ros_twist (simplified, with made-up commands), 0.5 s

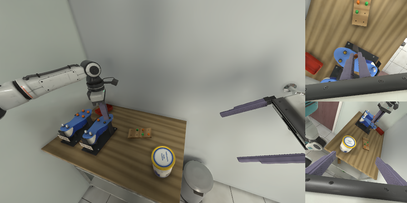R 424 -170 271, 8 78 -62, 91 20 36, 128. L 512 369 153, 0 0 -100, -85 -53 0, 12. Base. Camera 156 21 535, 81 20 -55, 24 -97 0

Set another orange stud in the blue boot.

right_twist: {linear: {x: 0.000, y: 0.000, z: 0.000}, angular: {x: 0.00, y: 0.00, z: 0.00}}
right_gripper: {position: 0.128}
left_twist: {linear: {x: -0.006, y: 0.038, z: -0.002}, angular: {x: -0.01, y: -0.01, z: 0.28}}
left_gripper: {position: 0.009}
cmd_vel: {linear: {x: 0.000, y: 0.000}, angular: {z: 0.000}}
